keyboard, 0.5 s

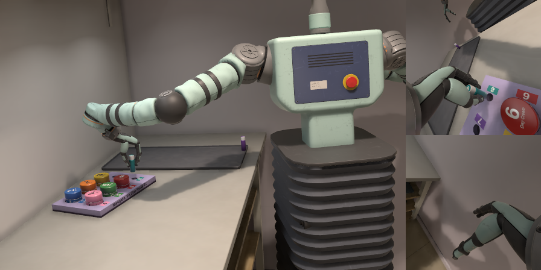R 471 380 1862, 0 100 0, -7 1 100, 81, tips 13 -10 103, 18 89 104, 3 90 105. L -270 466 1504, 0 100 0, -79 0 -61, 11, tips 13 -26 105, 21 -49 106, 5 -50 105. Base. Camera 544, -2 25 97, 100 8 0

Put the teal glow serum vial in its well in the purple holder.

L> d4 f8 w2 k5 j6 x11
